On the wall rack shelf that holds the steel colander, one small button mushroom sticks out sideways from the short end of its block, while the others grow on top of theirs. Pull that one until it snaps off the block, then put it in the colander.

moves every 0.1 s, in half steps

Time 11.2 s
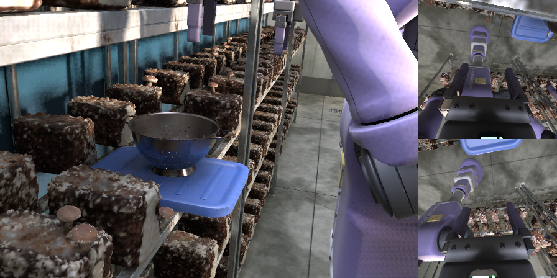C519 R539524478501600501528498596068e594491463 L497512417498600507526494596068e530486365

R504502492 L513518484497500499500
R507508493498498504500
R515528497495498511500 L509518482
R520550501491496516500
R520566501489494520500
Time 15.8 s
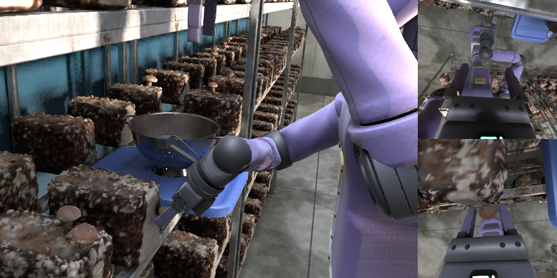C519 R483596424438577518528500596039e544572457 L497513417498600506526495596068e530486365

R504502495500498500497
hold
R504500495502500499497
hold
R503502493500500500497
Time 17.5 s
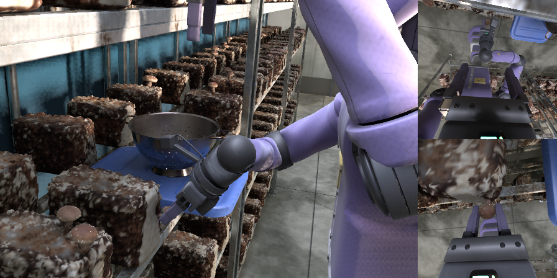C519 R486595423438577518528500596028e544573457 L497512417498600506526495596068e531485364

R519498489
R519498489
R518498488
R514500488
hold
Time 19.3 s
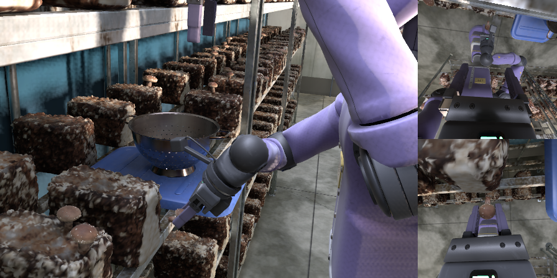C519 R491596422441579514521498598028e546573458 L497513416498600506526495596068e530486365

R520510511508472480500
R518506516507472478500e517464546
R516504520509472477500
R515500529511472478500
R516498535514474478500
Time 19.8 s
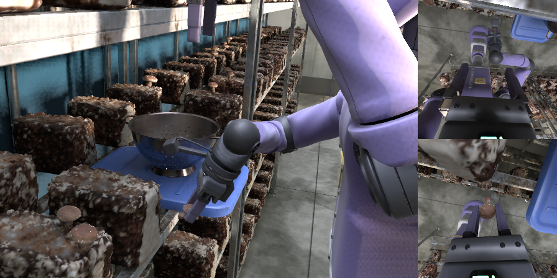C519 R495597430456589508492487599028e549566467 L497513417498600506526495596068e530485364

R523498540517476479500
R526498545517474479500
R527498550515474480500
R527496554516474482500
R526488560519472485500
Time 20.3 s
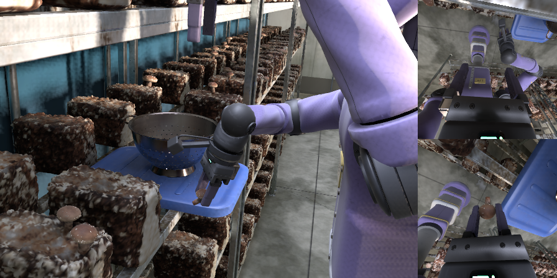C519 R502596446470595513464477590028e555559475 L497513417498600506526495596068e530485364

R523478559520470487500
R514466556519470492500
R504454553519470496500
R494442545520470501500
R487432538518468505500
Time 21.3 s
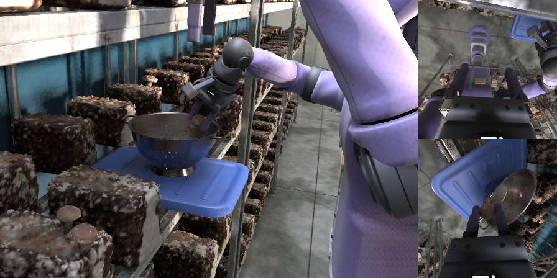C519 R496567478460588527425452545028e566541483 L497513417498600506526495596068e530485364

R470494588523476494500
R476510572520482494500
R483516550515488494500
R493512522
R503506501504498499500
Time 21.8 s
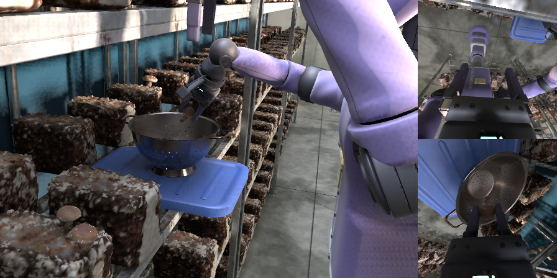C519 R490568497460585533417451526028e565541483 L497513417498600506526494596068e530485364

hold
hold
R502506513506496501500
R498512533510492500500
R492526542511490495500
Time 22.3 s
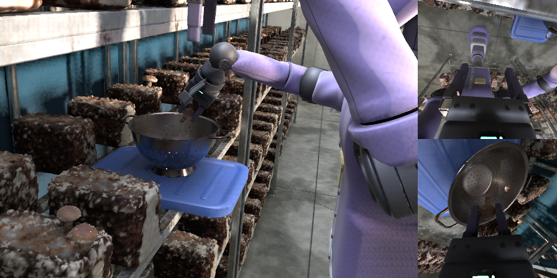C519 R489570502459584536415450519028e566541483 L497513417498600506526495596068e530485364

R483542543512488489500 L513520484
R479554533512486485500
R479560519510484483500
R484566508510486486500
R490568500507488488500
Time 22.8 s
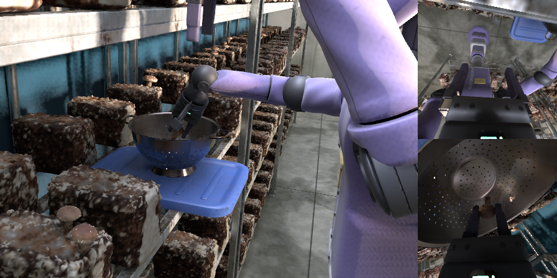C519 R483586512467586539408462505028e558546480 L497513417498600506526494596068e530485364

R493560490505490494500
R492548484503492501500 L516522484493502497500
R493534478 L515522483
R492520474499492503500
R491510470499490503500
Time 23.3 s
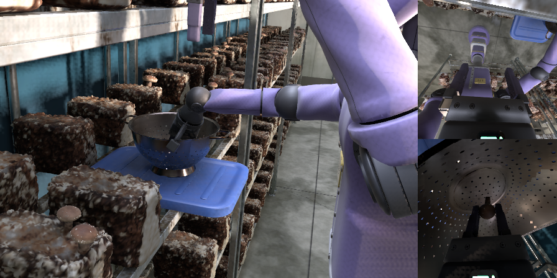C519 R481599516469586540407464505028e553551477 L497513417498600506526495596068e530485364

R492502467
R492496464
hold
hold
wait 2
R493488461
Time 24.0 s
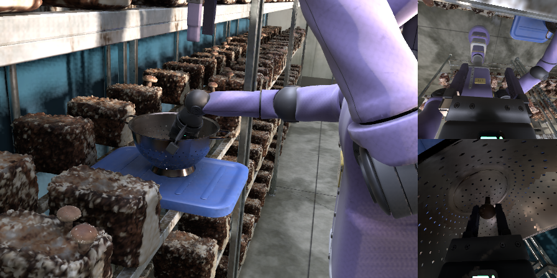C519 R481600516469586540407464505028e553551477 L497513417498600506526495596068e530485364

R492486460
R490484461
hold
hold
R494490463499490503516
hold
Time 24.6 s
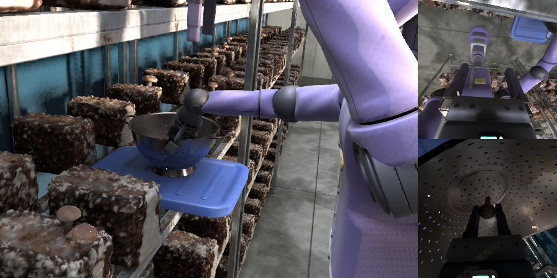C519 R481600516470586540407465505028e552551476 L497513417498600506526495596068e530485364

hold
hold
hold
R497476461501488504500
R505458458
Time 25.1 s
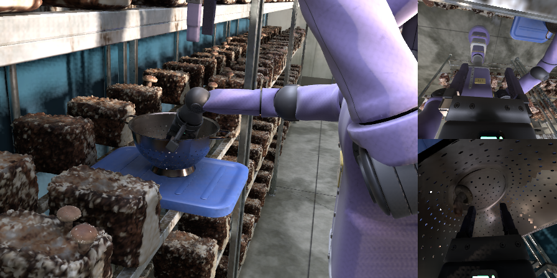C519 R482598515469586541407464504044e553551477 L497513417498600506526495596068e530485364

R510436457501492504500e497478502
R508414456498494508500e496470505
R513406452495500513500
R522410447491506518524
R525420437487510521500
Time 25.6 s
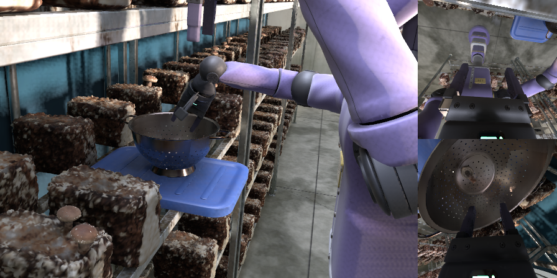C519 R487576509463584539412455513045e562543482 L497513417498600506526495596068e530485364

R529430425486512519500
R536450422487510513500
R546472430486508505500
R554486448490506500500
R555490467 L513520484
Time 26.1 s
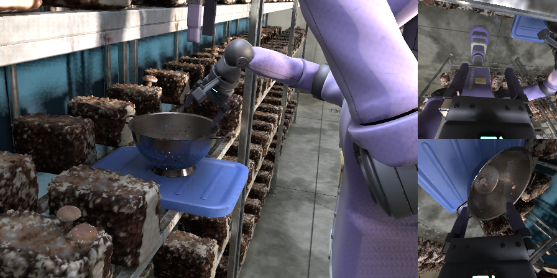C519 R499566494459584535417450524068e572540485 L497513417498600506526495596068e530486364

R541494482
R519498489497500499500
hold
hold
hold
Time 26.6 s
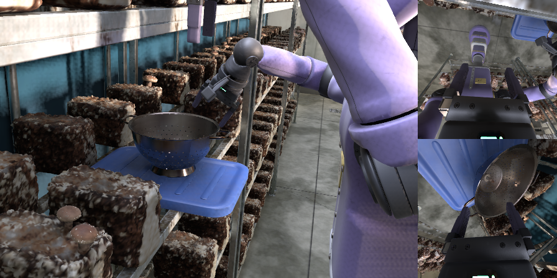C519 R502566493459585534417450525068e577539485 L497513417498600505526495596068e530486364

hold
hold
R507502496
hold
hold
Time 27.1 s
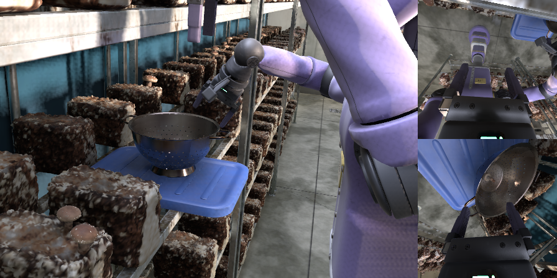C519 R503566493460585534417451525068e577539485 L497513417498600506526495596068e530486364

hold
hold
hold
hold
hold
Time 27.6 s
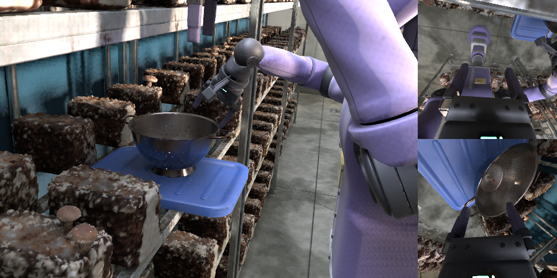C519 R502566493460585534417451525068e577539485 L497513417498600506526495596068e530486364

hold
hold
hold
hold
hold
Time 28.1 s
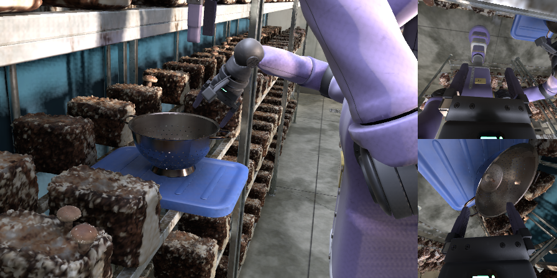C519 R503566493460585534417451525068e577539485 L497513417498600506526495596068e530486364

done
